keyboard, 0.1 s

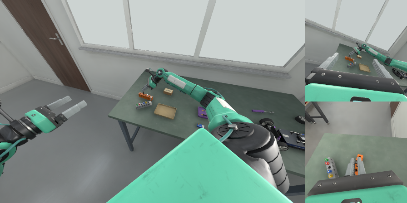R -76 518 670, -71 71 0, 0 0 100, 9. L -301 275 278, 49 7 87, 86 -22 -46, 110. Camera 1404, 0 70 71, 100 0 0

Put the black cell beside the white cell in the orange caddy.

R> d1 f1 s1 x9
